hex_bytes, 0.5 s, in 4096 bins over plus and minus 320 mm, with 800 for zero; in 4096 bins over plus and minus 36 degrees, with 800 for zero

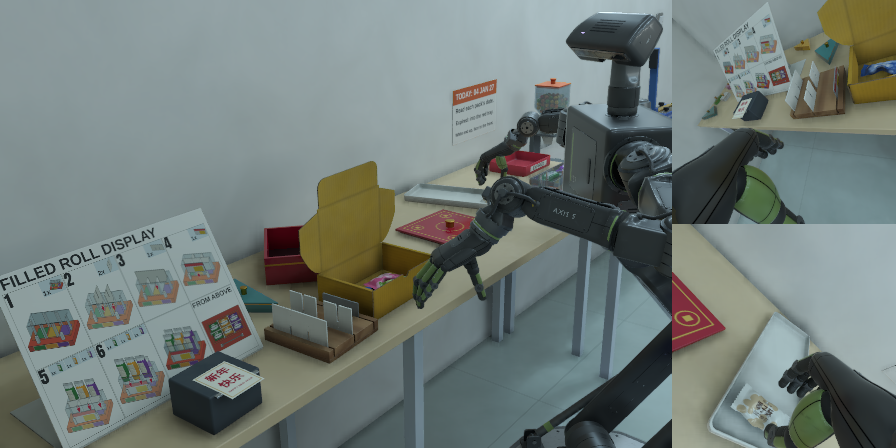R 458 667 2183, -3 100 2, -84 -4 54, 48, tips 15 15 125, 21 78 126, 4 78 126, -13 79 122, -28 81 109. L 187 591 1220, 0 100 1, 100 0 1, 96, tips 15 12 123, 21 -106 124, 4 -106 125, -13 -107 122, -28 -104 102. Base. Camera 740, -2 34 94, 100 5 0

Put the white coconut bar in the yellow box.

80280986F8087F788680A800800800800800800800800800800800800800800800800800800800800800000800800800800800800800800800800800800800800800800800800
